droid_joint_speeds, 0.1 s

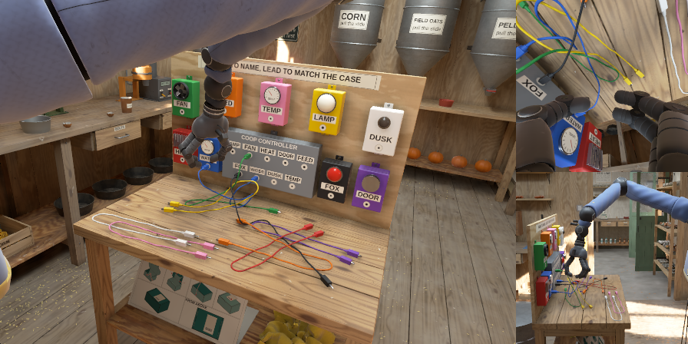R joints 113 27 -121 107 -48 10 15, 779 -14 154, 12 27 -96, -91 41 0, 34, tips 0 -29 159, 15 28 160, -15 28 160. Torso joints 719. Base. Camera -7 -684 542, 80 48 -37, 54 -84 8

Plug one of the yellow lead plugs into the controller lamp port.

[-0.09, -0.20, -0.15, -0.05, 0.23, 0.21, -1.12, 0.78, 0.000, 0.000, 0.000, 0.000, 0.000, 0.000, 0.000, 0.000, 0.000, -0.010, 0.000, 0.000, 0.00]
